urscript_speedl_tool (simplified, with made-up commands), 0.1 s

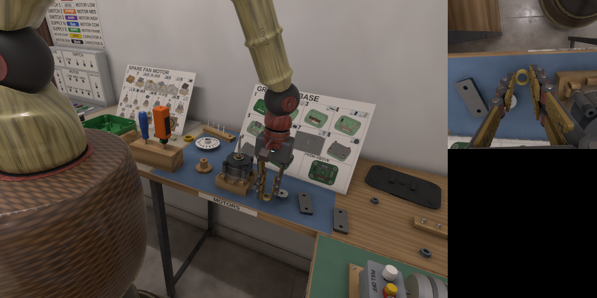R 139 435 537, 0 100 0, -90 0 43, 24. Base. Camera 484, 1 48 88, 100 -3 0

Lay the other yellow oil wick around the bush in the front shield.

speedl(in_tool([0.000, 0.014, -0.221, 0.00, 0.00, 0.00]), a=5)
rq_move(209)
set_base([0.000, 0.000, 0.00])
